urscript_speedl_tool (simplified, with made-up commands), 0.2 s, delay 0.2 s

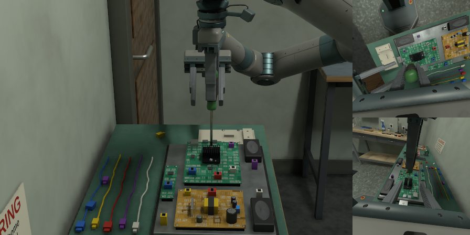R 69 484 1268, -6 47 -88, -100 0 6, 60. L 78 438 1197, 0 100 -1, -22 -1 -98, 33. Base. Camera 629, -1 39 92, 100 2 0

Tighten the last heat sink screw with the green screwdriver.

right: speedl(in_tool([0.000, 0.000, 0.000, 0.00, 0.00, 0.00]), a=5)
right: rq_move(135)
left: speedl(in_tool([-0.004, 0.006, 0.000, -0.01, -0.01, 2.23]), a=5)
left: rq_move(209)
set_base([0.000, 0.000, 0.00])
